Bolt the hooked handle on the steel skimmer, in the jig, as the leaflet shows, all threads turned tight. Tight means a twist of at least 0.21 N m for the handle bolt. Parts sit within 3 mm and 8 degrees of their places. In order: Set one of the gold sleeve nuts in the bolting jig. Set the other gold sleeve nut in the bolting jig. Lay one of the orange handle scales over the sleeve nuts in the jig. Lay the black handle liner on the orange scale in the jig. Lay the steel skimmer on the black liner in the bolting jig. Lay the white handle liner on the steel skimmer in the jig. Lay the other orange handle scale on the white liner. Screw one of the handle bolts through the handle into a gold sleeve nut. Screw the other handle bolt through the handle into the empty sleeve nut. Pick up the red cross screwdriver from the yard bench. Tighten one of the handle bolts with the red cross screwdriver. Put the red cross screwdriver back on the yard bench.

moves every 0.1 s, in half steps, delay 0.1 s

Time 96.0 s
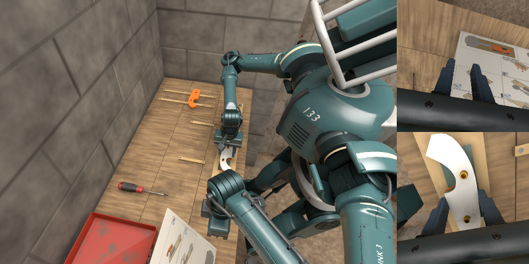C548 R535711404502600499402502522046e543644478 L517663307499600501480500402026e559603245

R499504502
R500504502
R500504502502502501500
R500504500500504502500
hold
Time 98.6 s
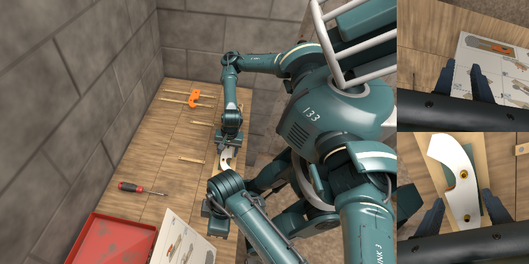C548 R535708404502600500403502523060e543642479 L517663307499600501480500402026e559603245

R474484580
R466496599499500502500
R465500603
R464500605
R462498606
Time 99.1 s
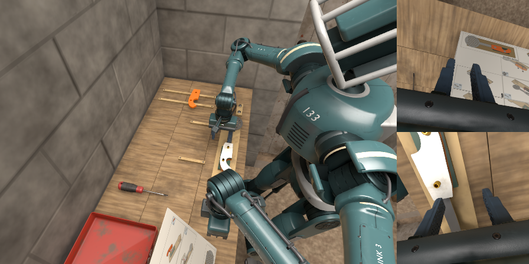C548 R528705426501600499403501522060e559633495 L517663307499600501480501402026e559603245

R462498606
R464500605502502501500
R466500605
R464500605
R464500605
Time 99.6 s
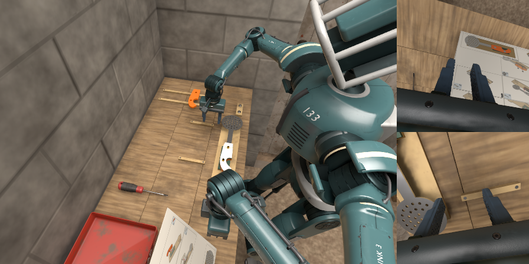C548 R519704454501600499403501523060e573627502 L517663307499600501480501402026e559603245

R464500605
R464500605500500502500
R466500605
R466500605e498492500
R464498605e489490498
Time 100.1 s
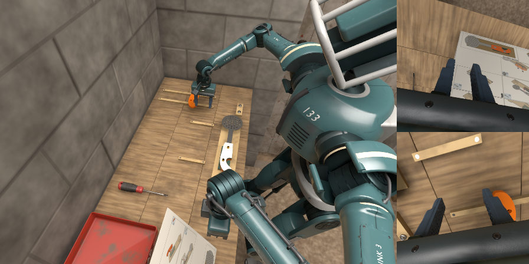C548 R510704481500600499403501524060e577625504 L517663307499600501480500402026e559603245

R463498602502500501500e489500497
R467500592e480506494
R477500574
R482498552
R492500525
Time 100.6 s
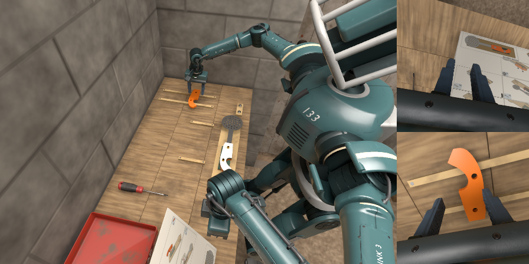C548 R502704504500600499403500524060e573625503 L517663307499600501480500402026e559603245

R498500507
R500500500
hold
R500504500
R500520500
R499538502
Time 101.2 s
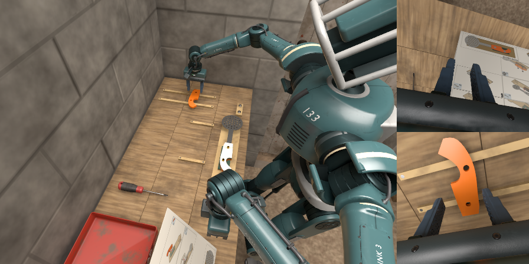C548 R501705506500600500403500524060e572626502 L517663307499600501480500402026e559603245

R499550502
R499550502
R500542500
R500528500
R500514500
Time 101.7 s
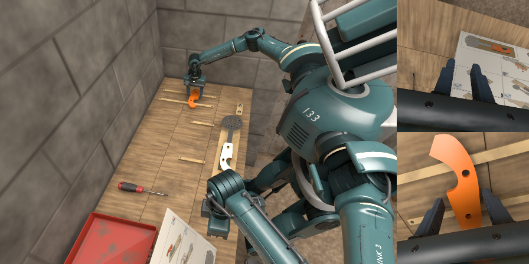C548 R501716506500600500403500524060e569630500 L517663307499600501480500402026e559603245

R500504500
hold
R500500500500500500476
hold
hold
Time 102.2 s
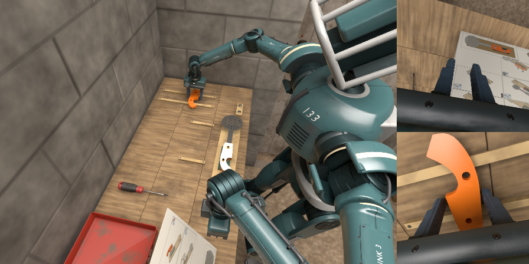C548 R501717506500600500403500524050e569630500 L517663307499600501480500402026e559603245

hold
hold
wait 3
R500476498
R502454491
R510446463
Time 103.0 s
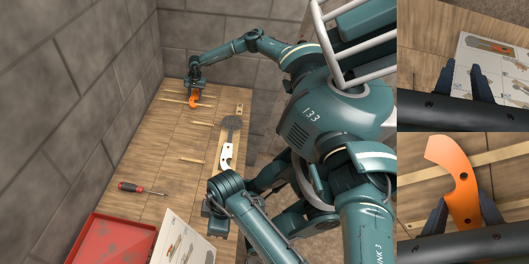C548 R501714506500600500403500523047e571628501 L517663307499600501480500402026e559603245

R520458429
R524474404
R528490395
R529498390
R530500392498502500500
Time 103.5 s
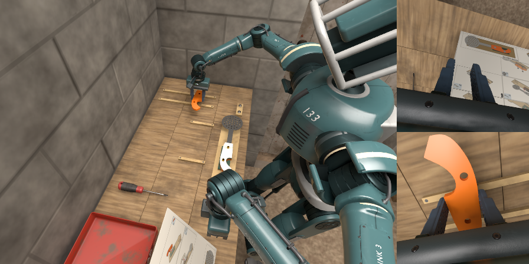C548 R506707485500600500403500524047e575626503 L517663307499600501480500402026e559603245

R529500390
R529500390e478502493
R530500392500500498500
R528498393
R530500392
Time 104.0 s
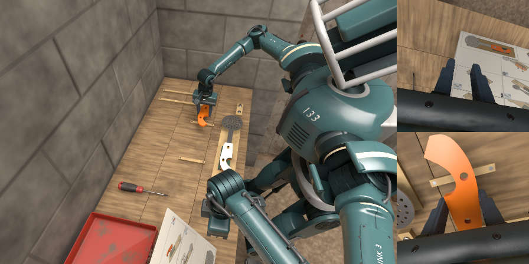C548 R514707457500600500403499524047e569628501 L517663307499600501480500402026e559603245

R529500390
R530500392
R530498392498500499500
R528500395
R528500393e431526445
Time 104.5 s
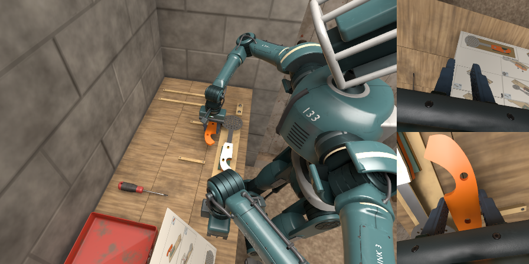C548 R521707429500600500403500524047e555635492 L517663307499600501480500402026e559603245

R528500395
R527498405
R522500427
R513498450
R506500474
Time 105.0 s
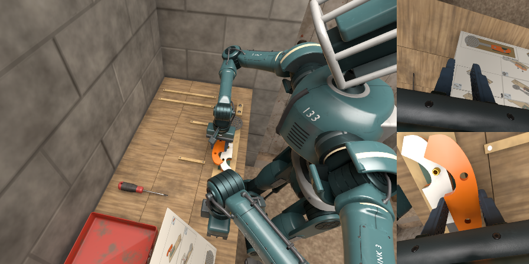C548 R527707406500600500403500524047e542641478 L517663307499600501480500402026e559603245

hold
hold
hold
hold
R514500499
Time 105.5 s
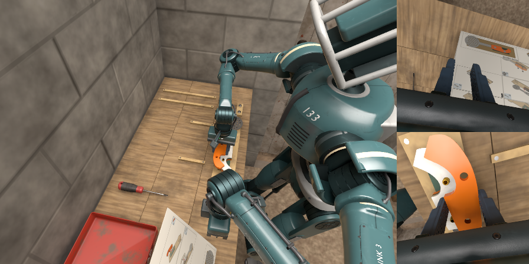C548 R528707404500600499403500524047e541641478 L517663307499600501480500402026e559603245

R529500499
R535502500
R531502501
R520502499
R510502500
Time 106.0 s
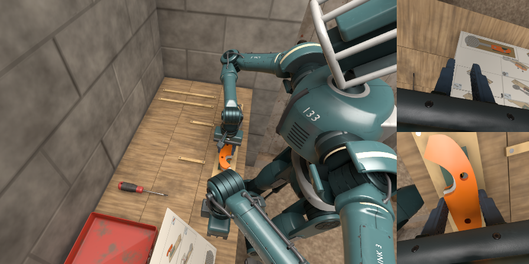C548 R535707404499600499403500524047e542643478 L517663307499600501480500402026e559603245

R504504499
R502506500
R500508500
R500510500
R500510500
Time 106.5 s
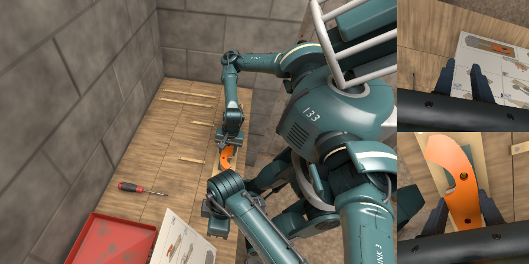C548 R535709404500600499403500524047e543644478 L517663307499600501480500402026e559603245

R500508500
R500504500
hold
hold
R500504500
R500508500
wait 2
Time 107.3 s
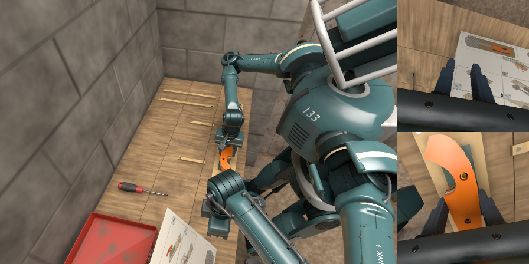C548 R535710404499600500403499525047e543644478 L517663307499600501480500402026e559603245

hold
R502506500
R502502501
R500502500
R498502499
R498504499500500500500
R502504501
